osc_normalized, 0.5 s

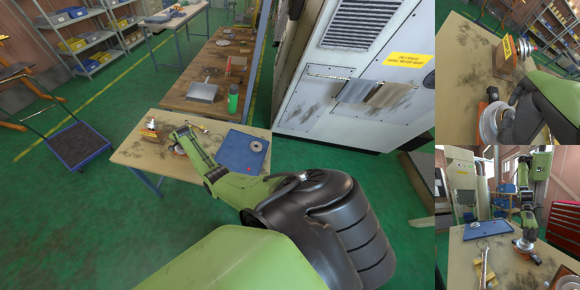R 661 -114 924, 3 -10 -99, 97 25 0, 12, tips 17 28 106, 18 66 108, 6 44 74, -10 41 66. Base. Head -32 54. Camera 111 -39 1614, 50 -31 -80, -53 -85 0

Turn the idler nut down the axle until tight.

[0.023, -0.201, -0.001, 0.000, -0.005, -0.119, 0.76, 0.000, 0.000, 0.000, 0.000, 0.000, 0.000, 0.000, 0.000, 0.000, 0.000, 0.000, 0.000, 0.001, 0.000, 0.001, 0.000, 0.000]
